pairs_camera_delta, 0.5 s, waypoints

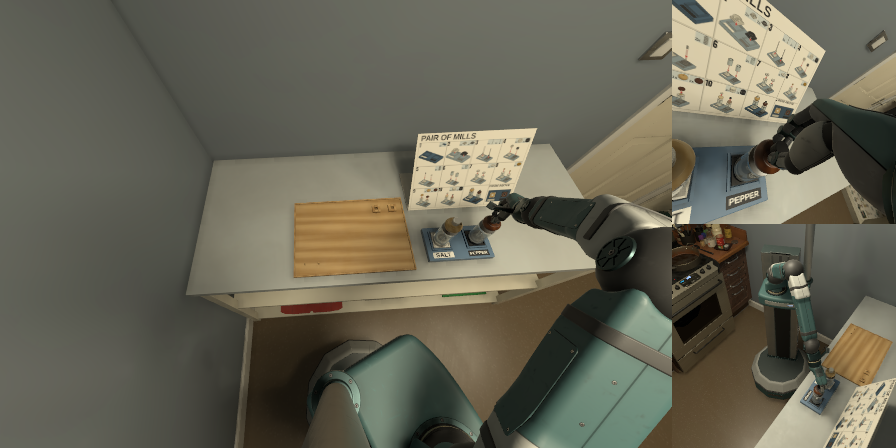R 514 -23 806, -3 45 89, 57 -72 38, 16, tips 16 30 124, 24 59 125, 6 63 125. Base. Head 62 62. Camera 885, 0 -47 -88

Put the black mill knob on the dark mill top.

position x=+2 y=+3 z=-1 rotation rx=+17.6 ry=-0.6 rz=+31.4 grip=-15 thumb thumb_x=+1 thumb_y=+9 thumb_z=-2 index index_x=+0 index_y=-3 index_z=-1 middle middle_x=+0 middle_y=-6 middle_z=-2 | base forward=+0 left=+0 turn_left=+0.0
